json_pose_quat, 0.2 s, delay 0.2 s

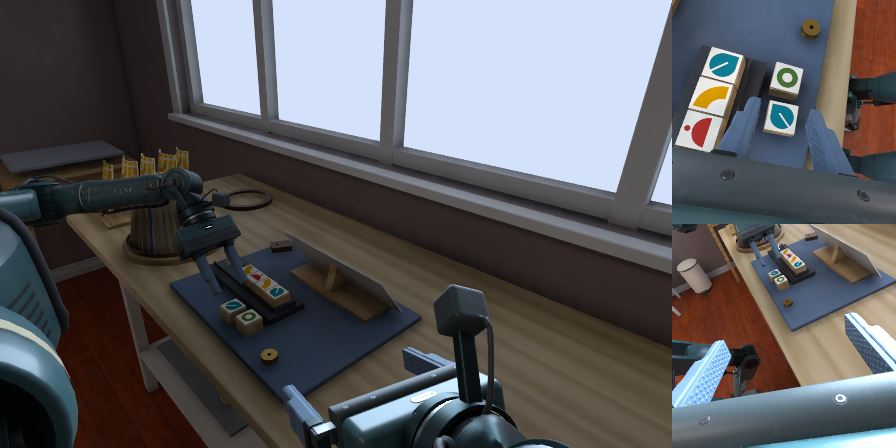R 332 -307 224, 27 88 -40, 95 -31 -2, 110. L 430 122 85, 2 -66 -75, -100 -3 0, 45. Base. Camera 128 -500 502, 62 67 -41, 74 -68 0
{"right": {"position": [0.332, -0.307, 0.224], "rotation": [0.330, -0.679, -0.487, -0.439], "gripper": 0.110}, "left": {"position": [0.430, 0.122, 0.085], "rotation": [0.248, 0.670, -0.651, 0.255], "gripper": 0.045}, "base": [0.000, 0.000, 0.000]}

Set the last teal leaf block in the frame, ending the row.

{"left": {"position": [0.427, 0.119, 0.083], "rotation": [0.253, 0.668, -0.651, 0.257]}}
